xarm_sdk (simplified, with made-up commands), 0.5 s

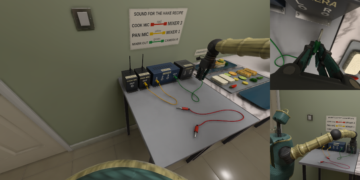R 933 -227 68, 0 1 -100, 60 -80 -1, 14. Camera 131 28 503, 72 26 -65, 34 -94 0
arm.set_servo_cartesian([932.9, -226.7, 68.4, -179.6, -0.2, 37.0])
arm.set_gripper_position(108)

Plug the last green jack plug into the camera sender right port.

arm.set_servo_cartesian([944.7, -219.1, 57.2, -180.2, -0.5, 40.3])
arm.set_gripper_position(0)
